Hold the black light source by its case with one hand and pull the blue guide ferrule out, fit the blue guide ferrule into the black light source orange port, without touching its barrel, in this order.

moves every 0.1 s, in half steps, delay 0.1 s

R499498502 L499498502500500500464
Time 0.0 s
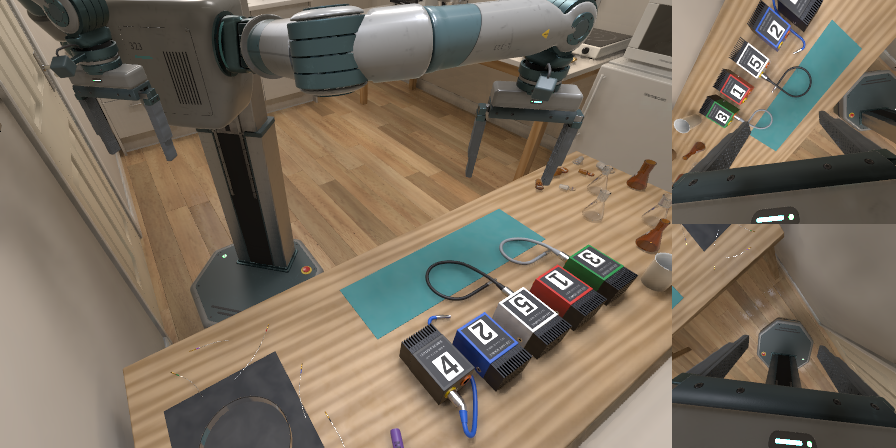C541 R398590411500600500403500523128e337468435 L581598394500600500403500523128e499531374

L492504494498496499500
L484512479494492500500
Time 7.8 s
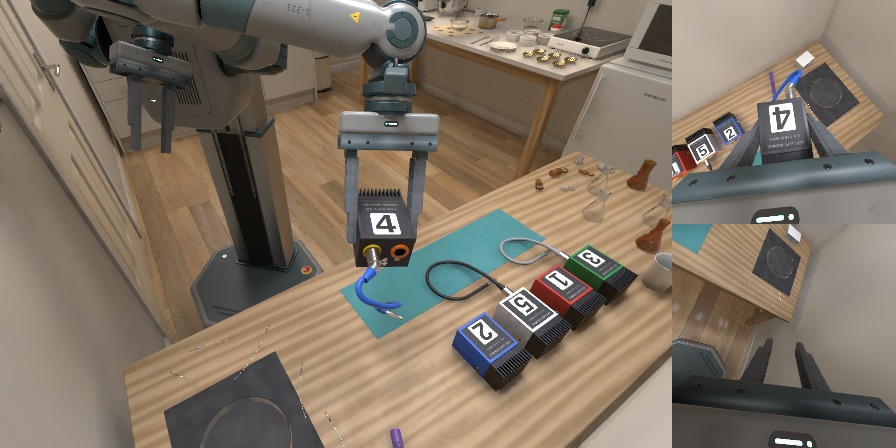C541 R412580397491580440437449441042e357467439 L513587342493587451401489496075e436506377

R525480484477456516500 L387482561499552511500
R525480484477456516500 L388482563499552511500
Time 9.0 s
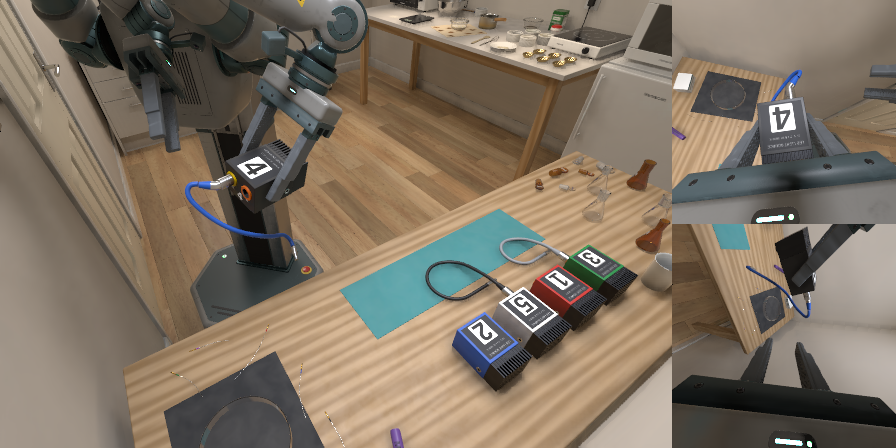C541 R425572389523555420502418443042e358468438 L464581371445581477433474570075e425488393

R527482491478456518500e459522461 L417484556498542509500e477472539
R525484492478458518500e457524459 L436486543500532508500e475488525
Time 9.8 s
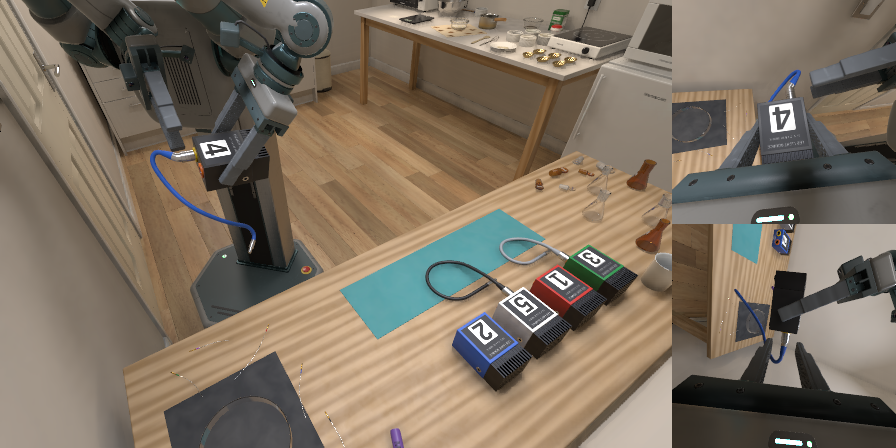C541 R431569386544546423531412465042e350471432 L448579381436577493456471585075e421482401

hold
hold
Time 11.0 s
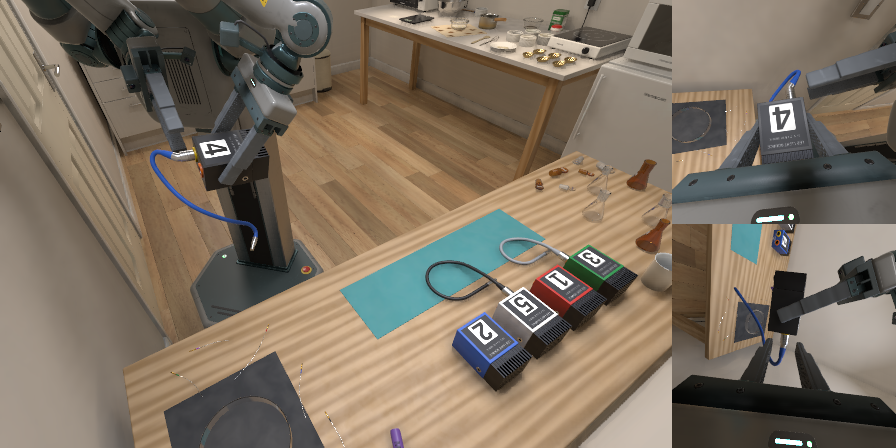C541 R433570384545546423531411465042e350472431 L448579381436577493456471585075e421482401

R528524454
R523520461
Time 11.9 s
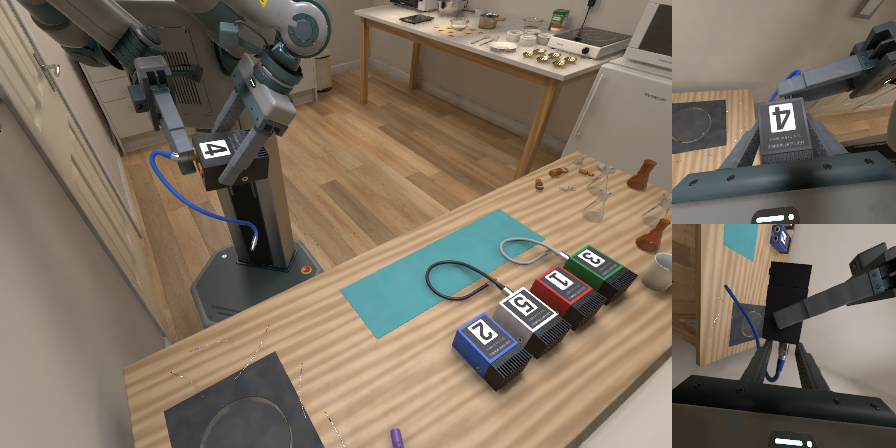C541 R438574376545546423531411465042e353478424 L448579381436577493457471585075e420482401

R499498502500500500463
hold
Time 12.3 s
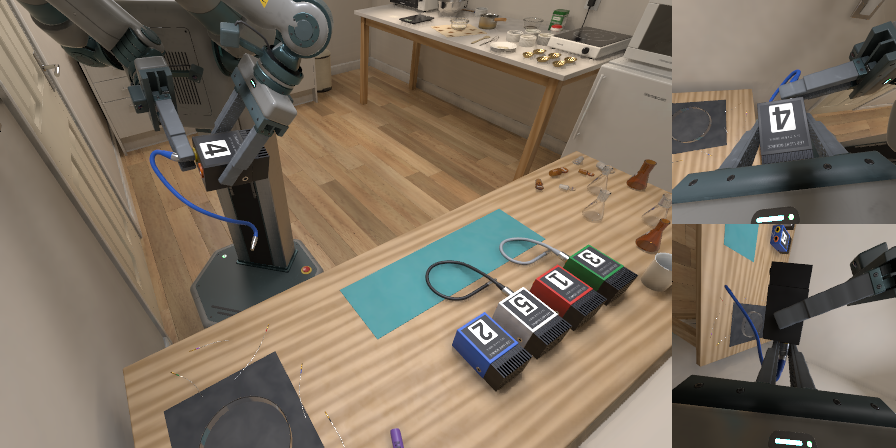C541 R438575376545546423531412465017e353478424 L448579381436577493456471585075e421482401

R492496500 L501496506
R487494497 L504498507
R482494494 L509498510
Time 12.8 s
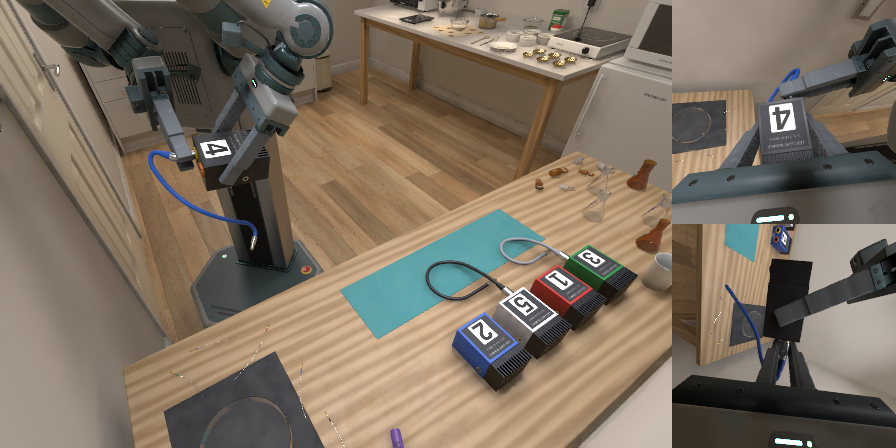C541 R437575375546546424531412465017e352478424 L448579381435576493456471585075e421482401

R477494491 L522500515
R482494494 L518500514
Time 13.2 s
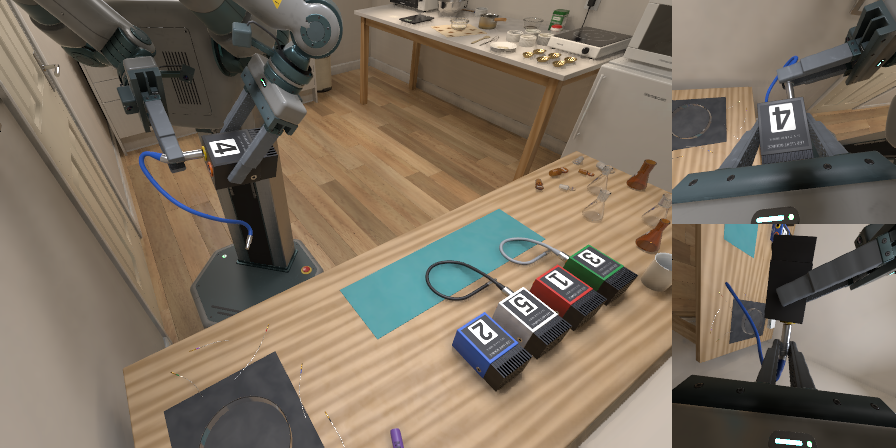C541 R434574373545546423531411465017e349478424 L451580383436576493457471585075e424481400

R505504478
R513508468 L501496504
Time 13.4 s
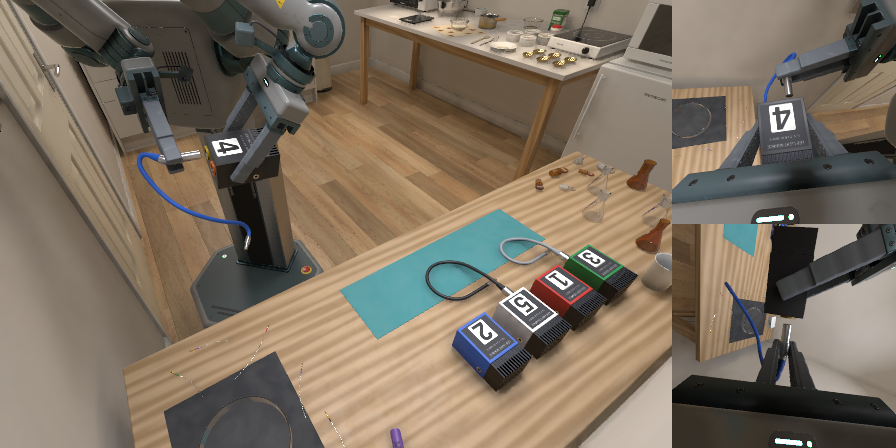C541 R434574372545546423531411465017e349478423 L452580384436577493457471585075e425481400

R518512465
R521510470
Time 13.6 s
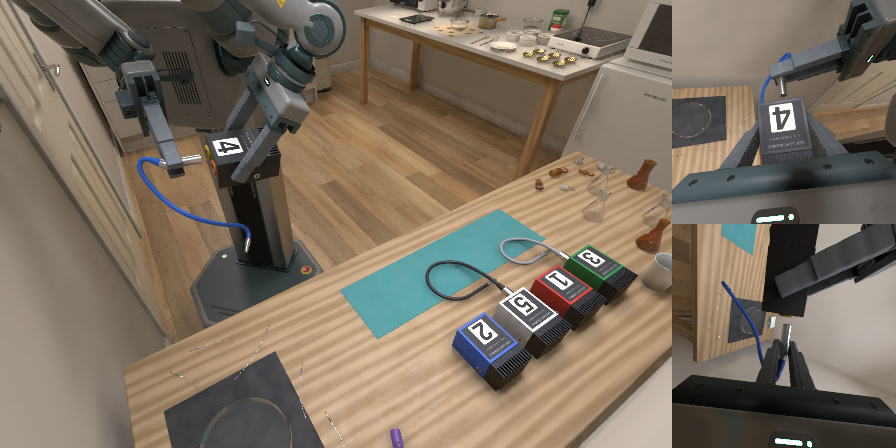C541 R435575370545546423531412465017e349480422 L452580384436577493457471585075e425481400

R524508480
R518504491
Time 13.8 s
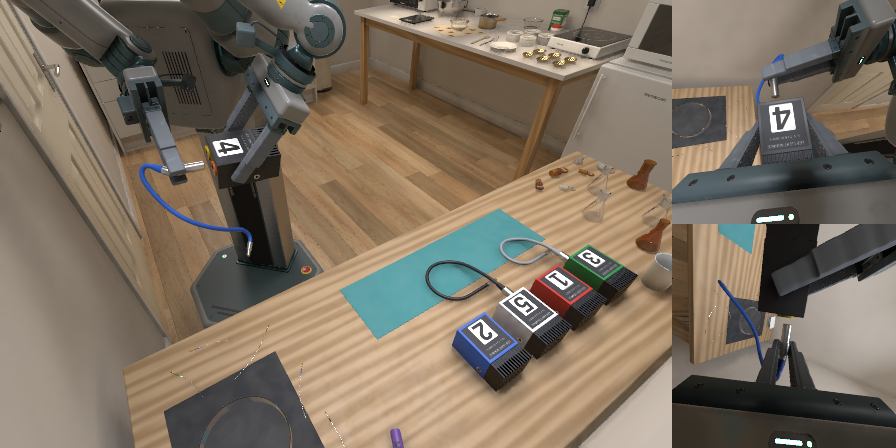C541 R437576367545546423531412465017e350481421 L452580384436577493457471585075e425481400

hold
hold
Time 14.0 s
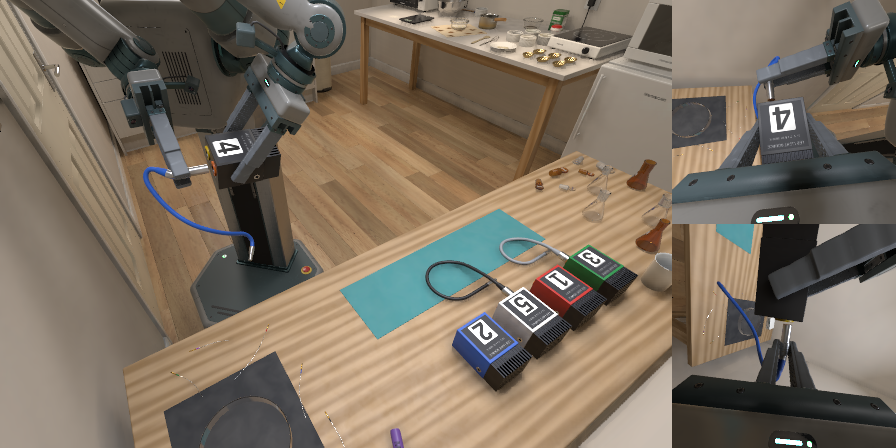C541 R439577366545546423531412465017e352482420 L452580384436577493457471585075e425481400

hold
hold
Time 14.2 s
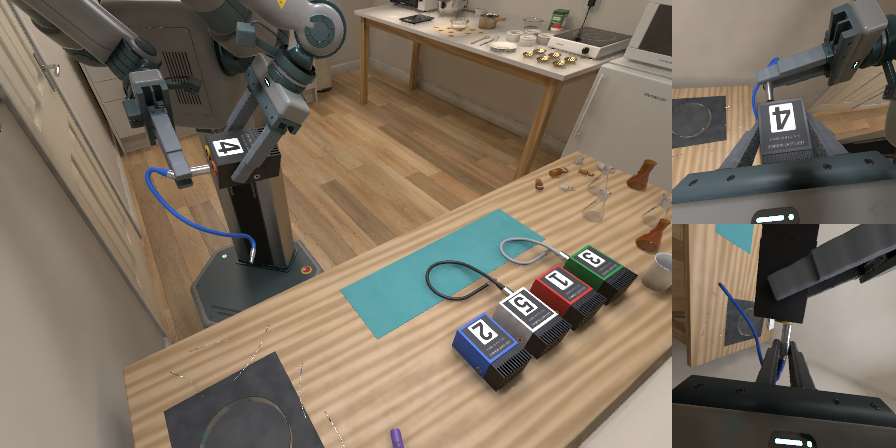C541 R439577366545546423531411465017e352482420 L452580384436577493457471585075e425481400

hold
hold
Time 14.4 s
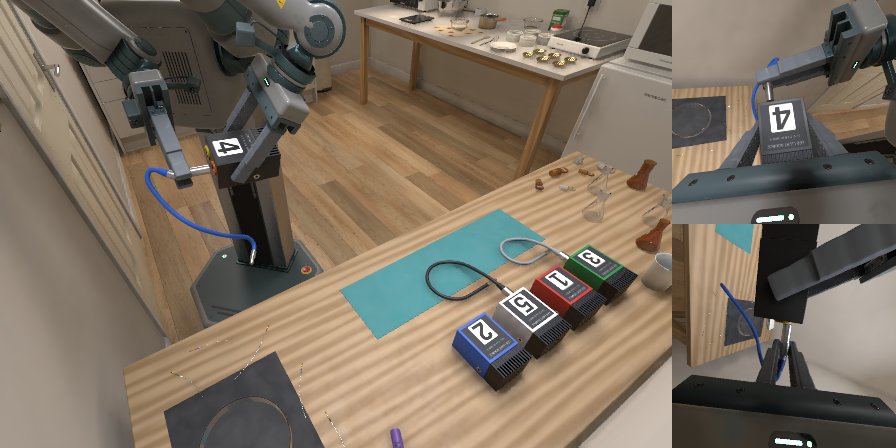C541 R439577366545546423531411465017e352483420 L452580384436577493457471585075e425481400

hold
hold
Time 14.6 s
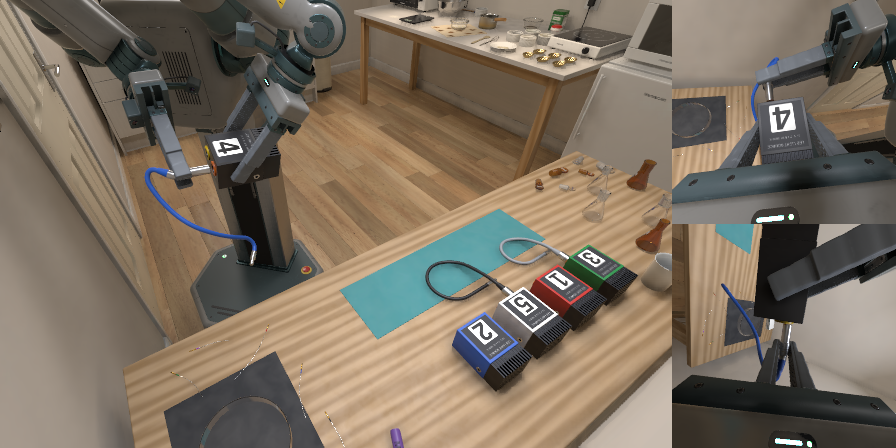C541 R439577366545546423531411465017e352483420 L452580384436577493457471585075e425481400

hold
hold
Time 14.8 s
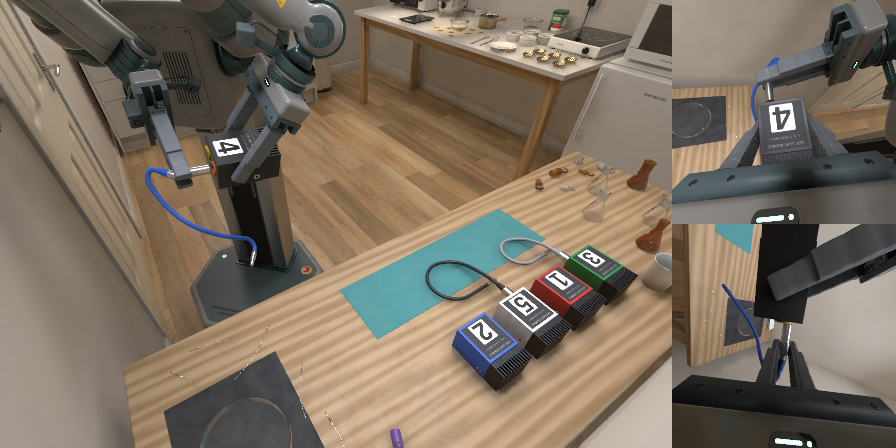C541 R439577366545546423531411465017e352483420 L452580384436577493457471585075e425481400

hold
hold
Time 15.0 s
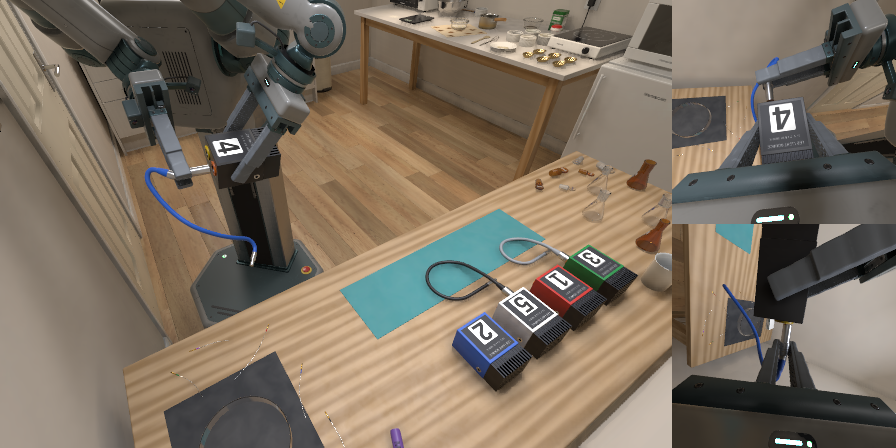C541 R439577366545546423531411465017e352483420 L452580384436577493457471585075e425481400

hold
hold
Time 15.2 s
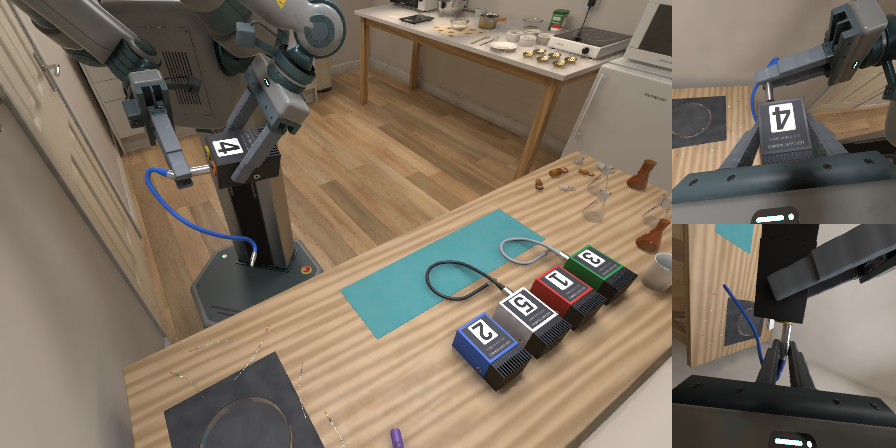C541 R439577366545546423531411465017e352483420 L452580384436577493457471585075e425481400

R501498506
R504500507500500498500
R509500510e510502500
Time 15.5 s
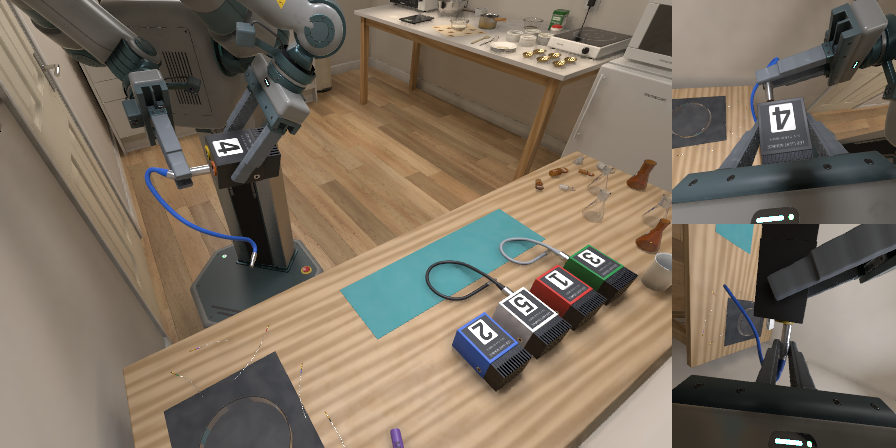C541 R439577366545546423531411465017e352483420 L452580384436577493457471585075e425481400

R509500510
R511500512
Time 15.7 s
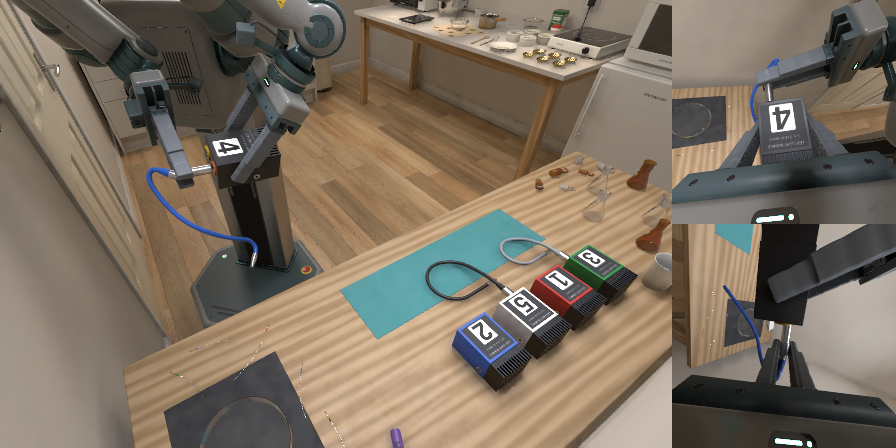C541 R440577366545546423531411465017e353483420 L452580384436577493457471585075e425481400

R511500512
R513498511
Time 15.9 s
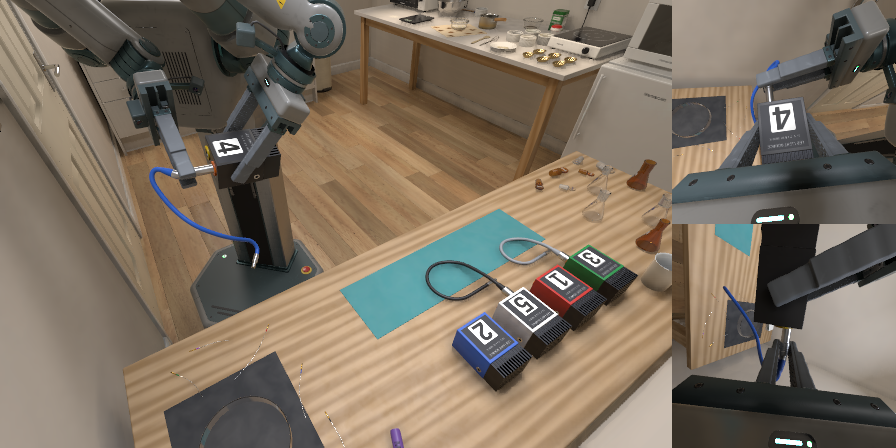C541 R440577367545545423530411465017e354483420 L452580384436577493457471585075e425481400

R511498510
R511498510
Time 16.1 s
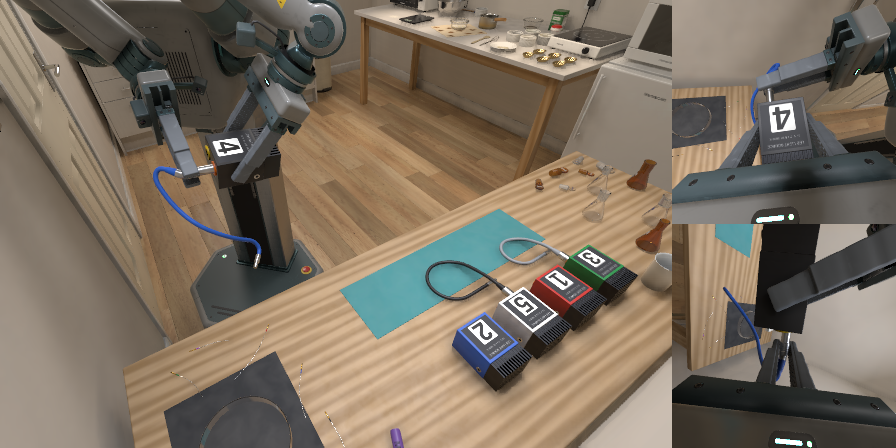C541 R442578367545546423530411465017e355483420 L452580384436577493457471585075e425481400

R511498512e501512489
R513498511e496518483
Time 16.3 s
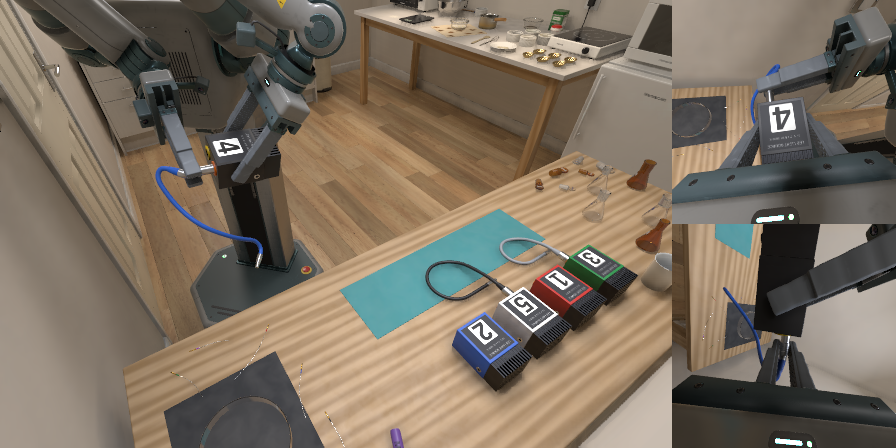C541 R442578368545546423530411465017e356483421 L452580384436577493456471585075e425481400

R514500513e492522477
R516500513e495520481
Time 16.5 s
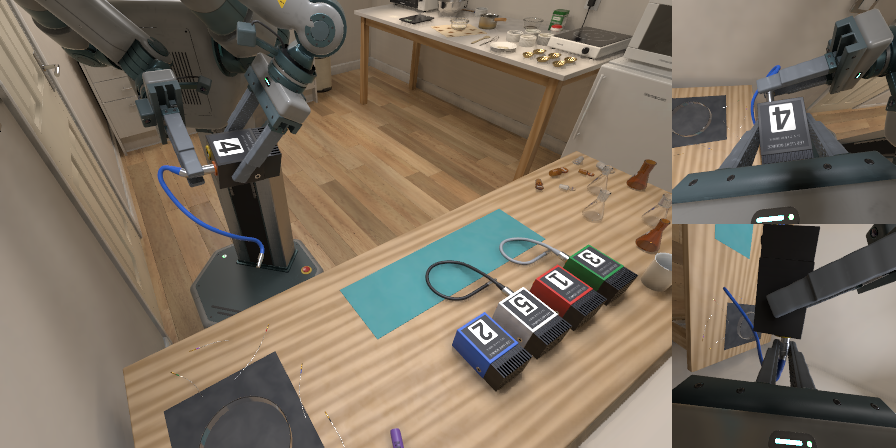C541 R443578368545545423530411465017e357483420 L453580384436577493456471585075e425481400

R513500511
R516498513
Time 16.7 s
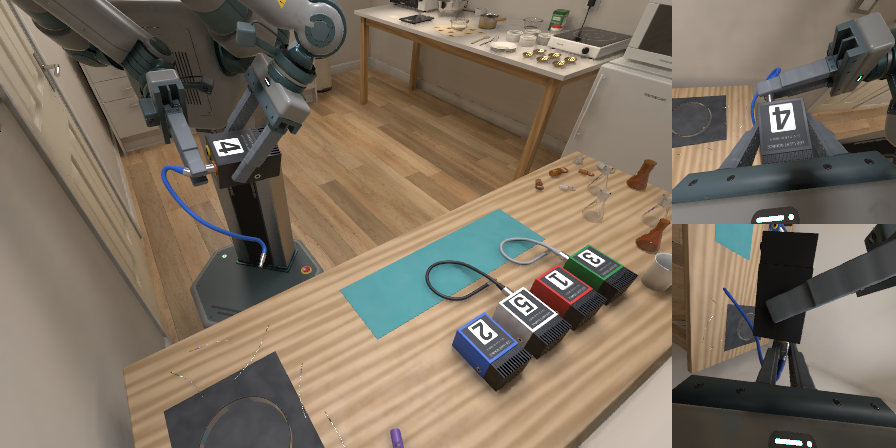C541 R444578369545546423530411465017e356485418 L453580384436577493456471585075e425481400

R516498515
R518500516
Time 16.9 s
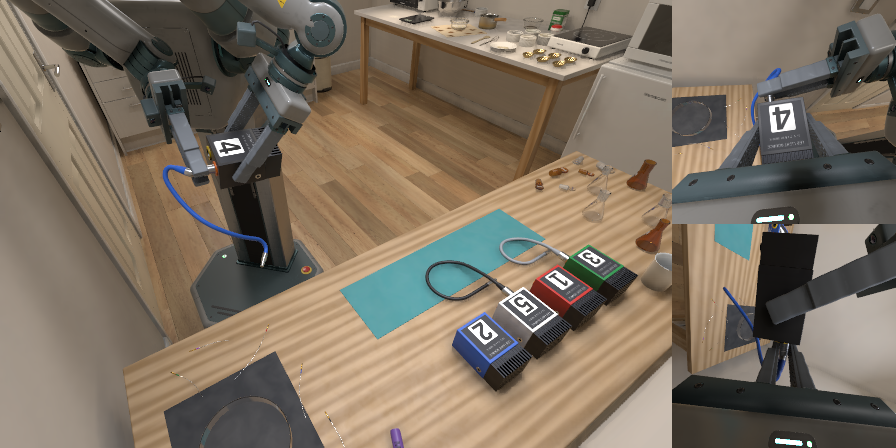C541 R445578369545545423530411465017e357486418 L453580384437577493456471585075e425481400

R521500517
R523500517
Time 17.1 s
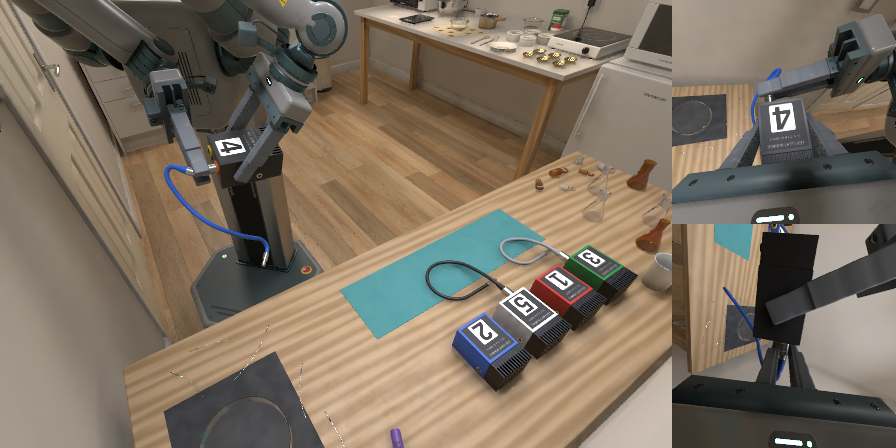C541 R445578369544545423530411465017e357486418 L453580384437577493456471585075e426481400

R523500519
R516500515
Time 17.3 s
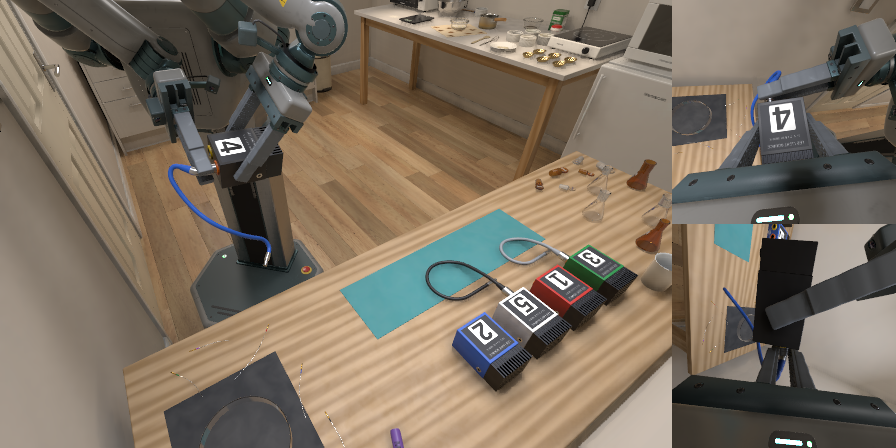C541 R447578370544545423530411465017e359486418 L453580384437577493456471585075e425481400

hold
hold
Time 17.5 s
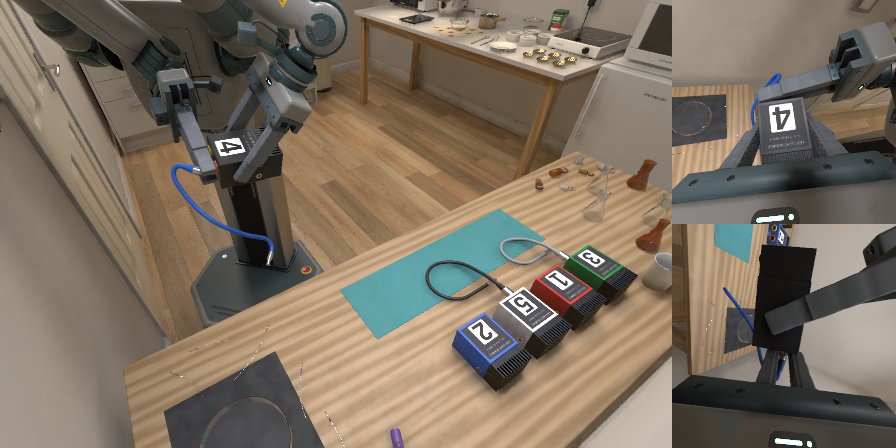C541 R448578370544545423530411465017e359486418 L453580384437577493456471585075e426481400

hold
hold
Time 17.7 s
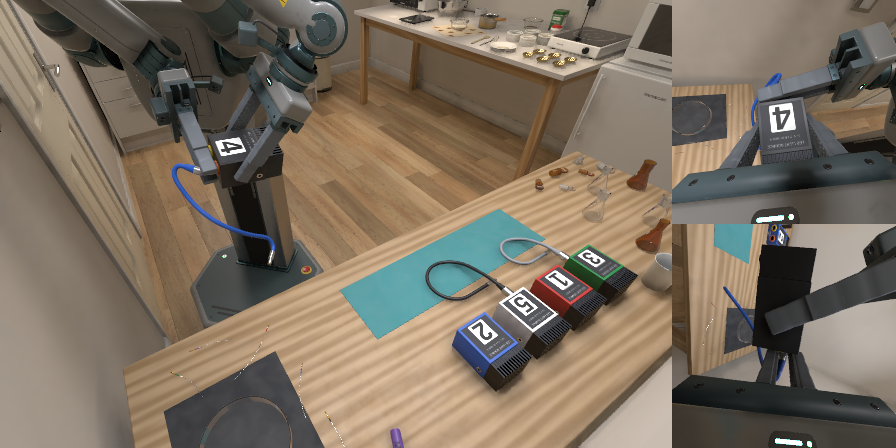C541 R448578371544545423530411465017e360486418 L453580384437577494456471585075e426481400

hold
R504498507
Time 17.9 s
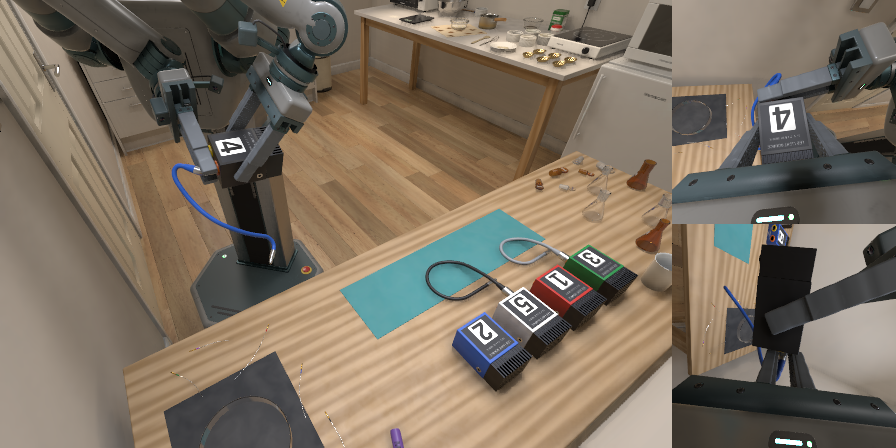C541 R448578371544545423530411465017e360486418 L453580384437577494456471585075e426481400

R499496504
R492496502
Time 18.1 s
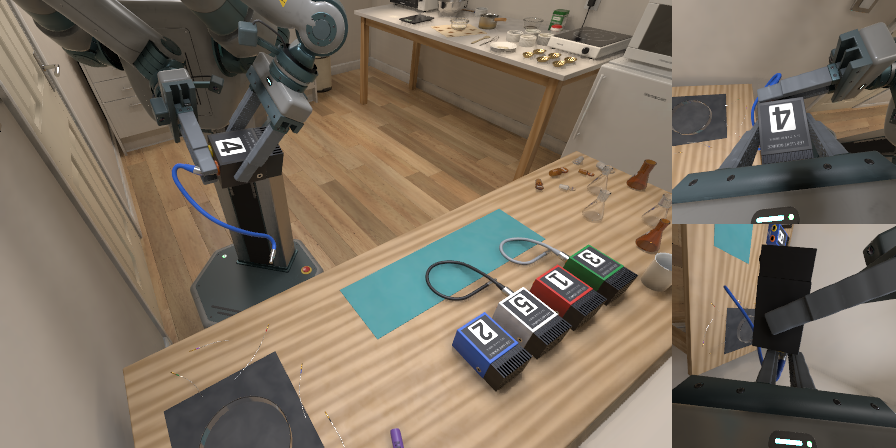C541 R448578370544545423530411465017e360486418 L453580384437577494456471585075e426481400

R489496499
R489496499
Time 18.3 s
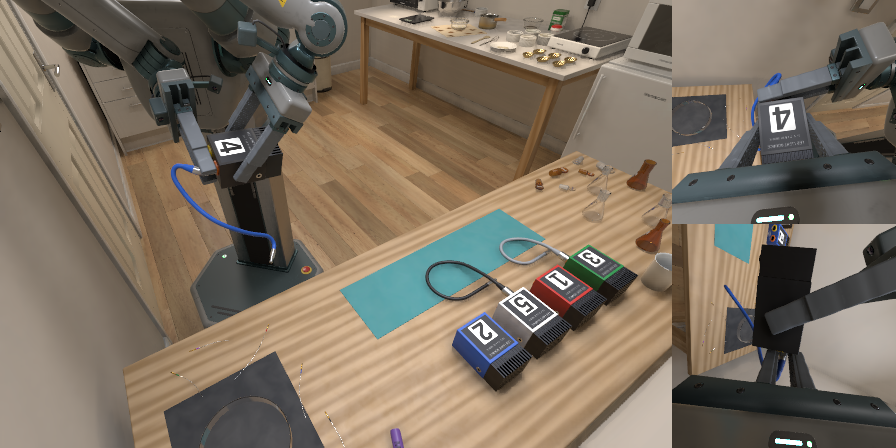C541 R447578370545545423530411465017e359486418 L453580384437577493456471585075e425481400

hold
hold
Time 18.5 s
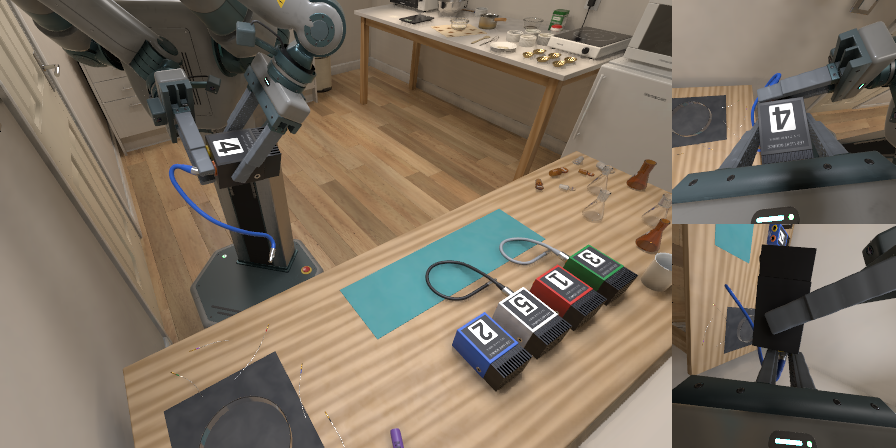C541 R447578370545545423531411465017e358486418 L453580384436577493456471585075e425481400

hold
hold
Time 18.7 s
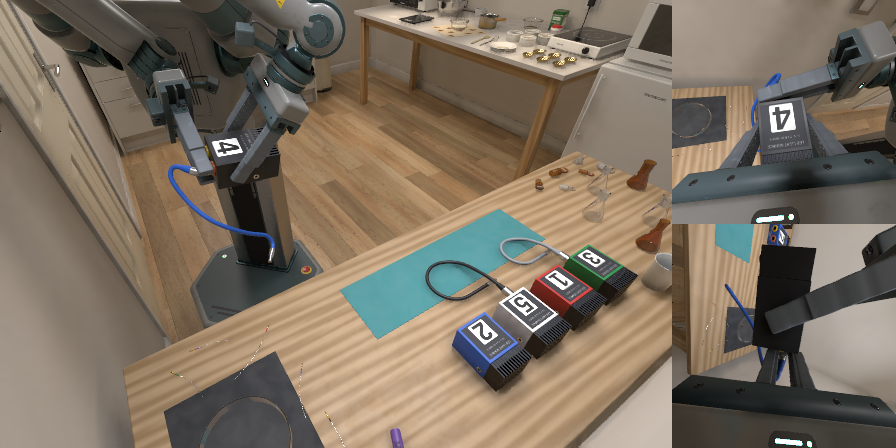C541 R446578370545546423531411465017e358486418 L452580384436577493456471585075e425481400

R497496503500498500525
hold
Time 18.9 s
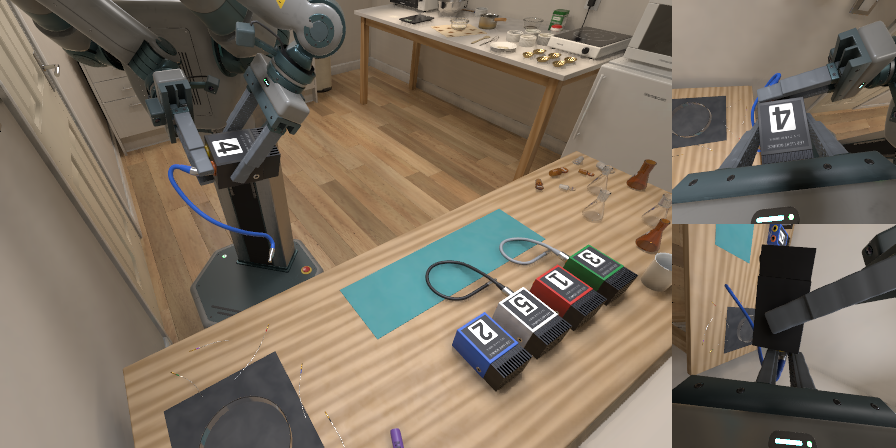C541 R446578370545546423531411465018e358486418 L452580384436577493456471585075e425481400

R497498503
hold
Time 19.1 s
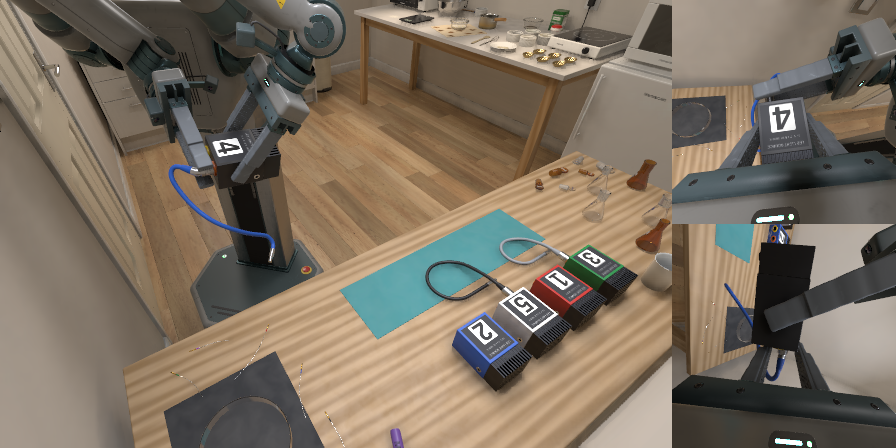C541 R446578370546546424531411466042e357486418 L452580384436577494457471585075e425481400

hold
hold
R495494512
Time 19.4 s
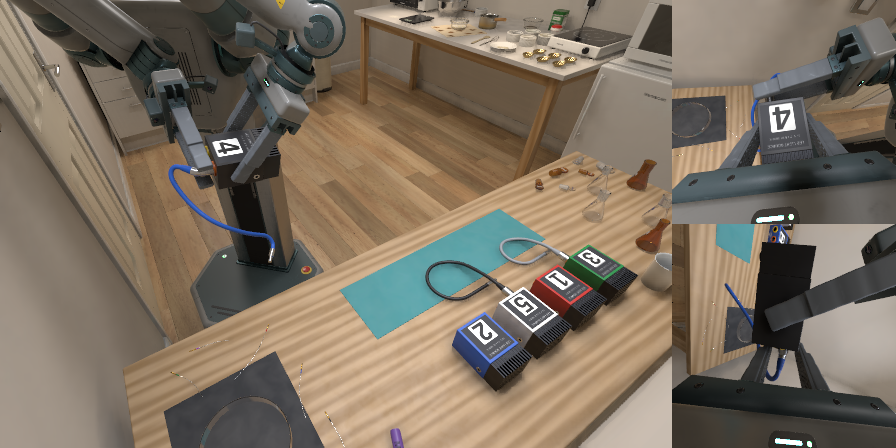C541 R446578370546546424531411466042e357486418 L452580384436577494457471585075e425481400

R487486524
R473480542
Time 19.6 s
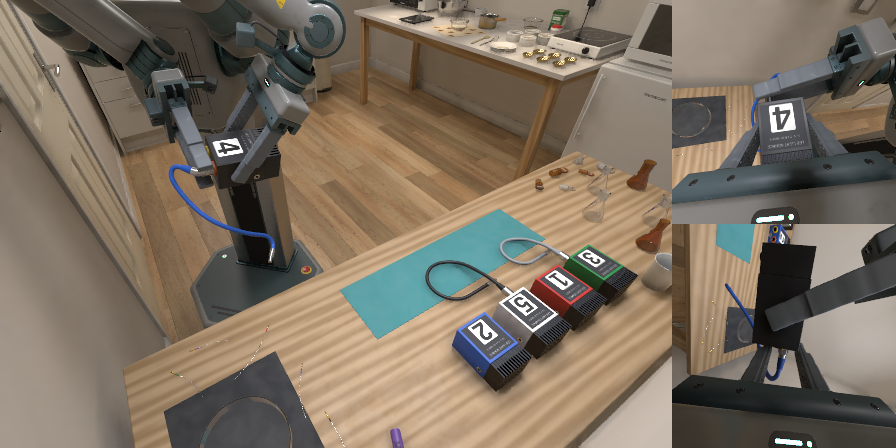C541 R446578370546546424531411466042e357486418 L452580384436577494457471585075e425481400

R458478562
R446494571 L508498498500496498500
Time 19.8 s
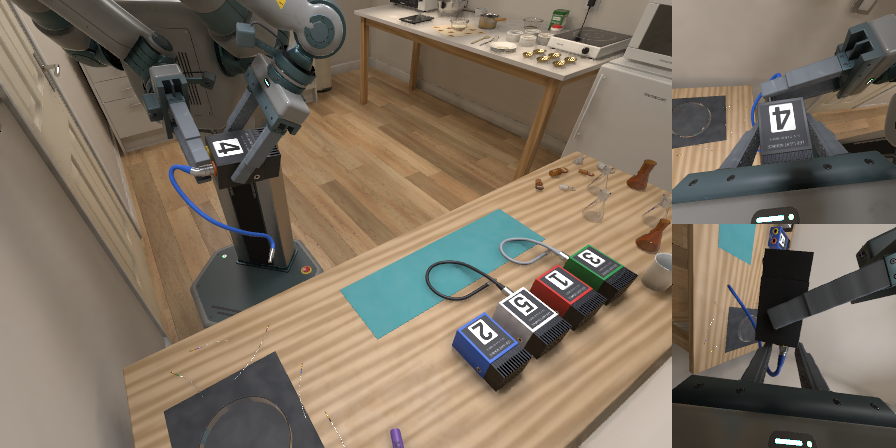C541 R444577373546546424531411466042e356484419 L452580384436577494457471585075e425481400

R439522571 L524502488500490498500
R443544560 L549512471499480496500
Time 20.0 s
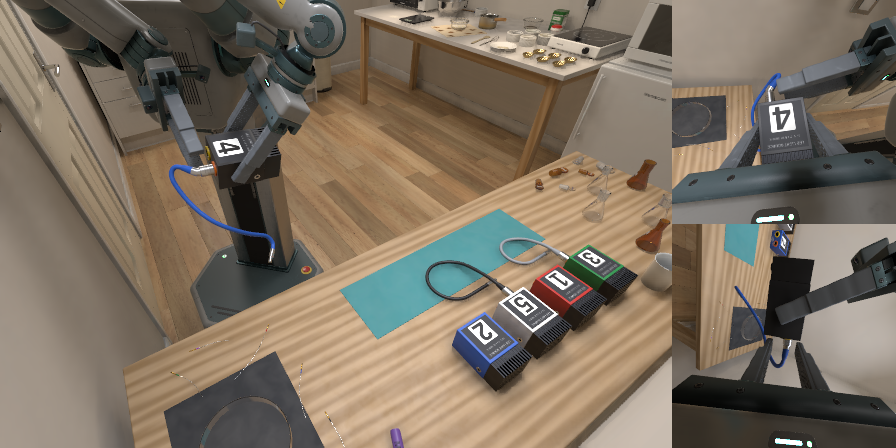C541 R440576379546546424531411466042e354482421 L453580383436577493456471585075e425481400

R453550543 L575520452500468494500e549518463
R468538529 L598528438500458492500e559524454
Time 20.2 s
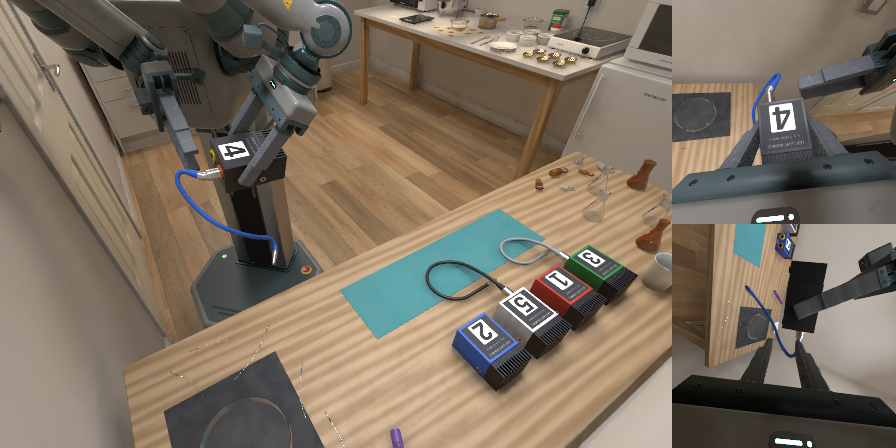C541 R436579383546546424531411466042e353483420 L455580382437577491453471583075e427482398

R482522519 L611532431501452489500e561530454
L616532430501450487500e560536452
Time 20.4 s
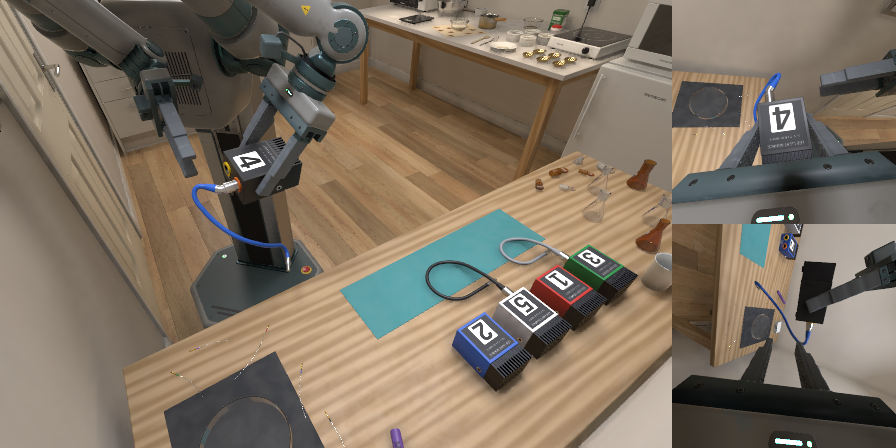C541 R433583385546546424531411466042e353486417 L464584376441579483441472576075e432484395

L619532431501450487500e557538455
L619532431501450487500e553540456
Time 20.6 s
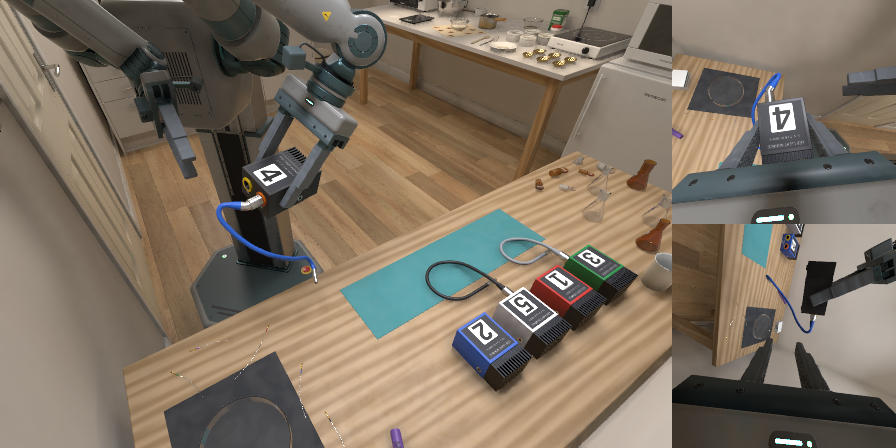C541 R433584386546546424531411466042e354486417 L473587370446581476431474567075e437486391

L617534432499448488500e547544457
L612534435499448488500e538544462
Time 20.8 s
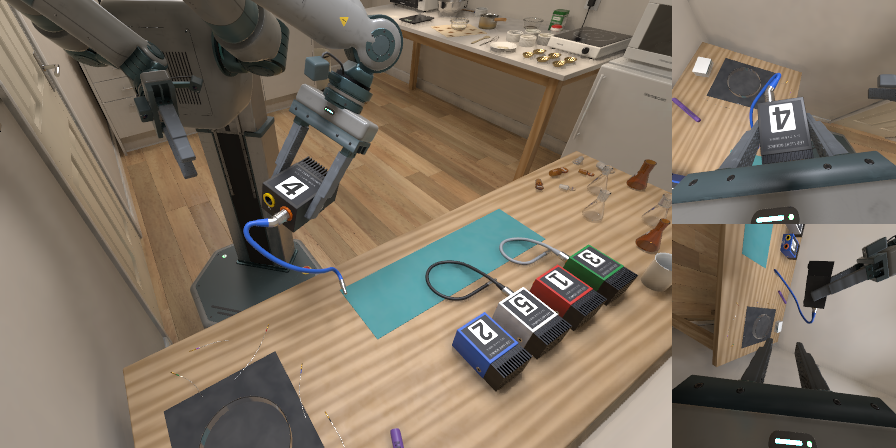C541 R432584386546546424531411466042e354486417 L483590364452582470422476558075e441489387

L604534439499448488500e528544464
L598532445501448487500e521544468
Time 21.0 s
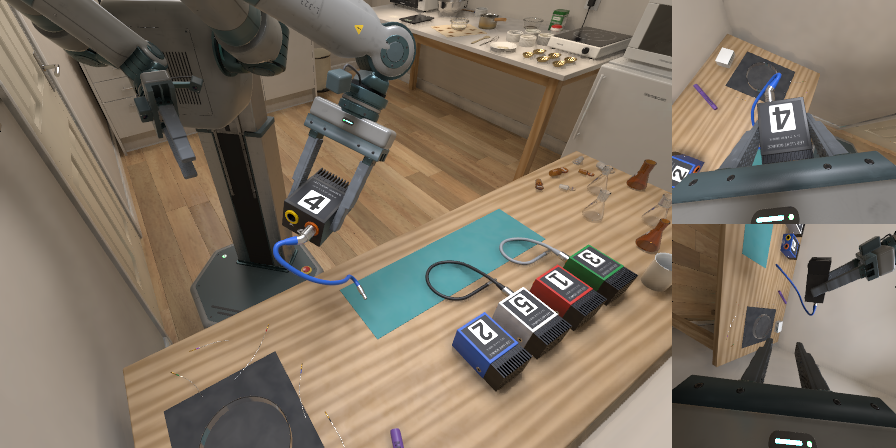C541 R432584386546546424531411466042e354486417 L491593359459584464414478546075e444493384

L591532451501448487500e511544470
L583530454501448487500e503544472
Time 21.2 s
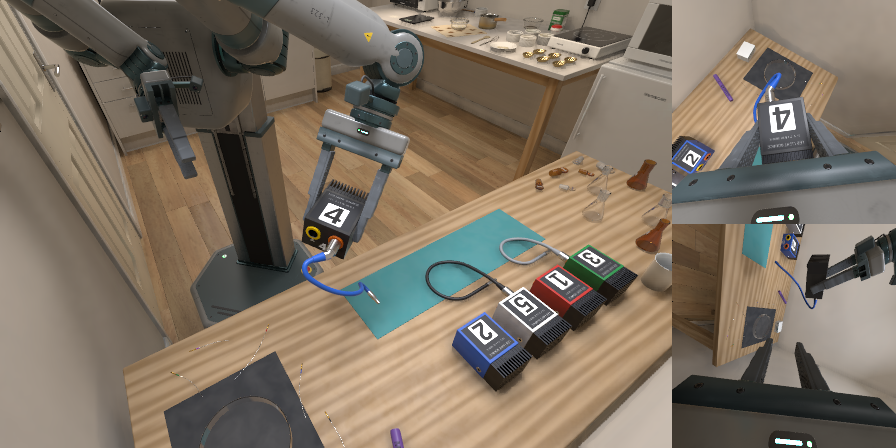C541 R433584386546546424531411466042e354486417 L499596354467585459408481534075e447496382

L579530460499448488500e493546473
L571530464499448488500e485546475
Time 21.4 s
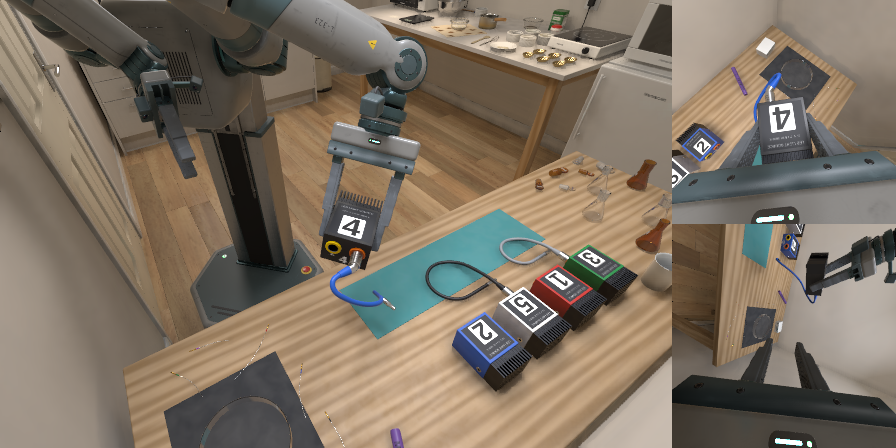C541 R432584386546546424531411466042e354486417 L505599350476586455404483520075e447499380

L566532469501448487500e480548476
L561532470501448487500e472550478
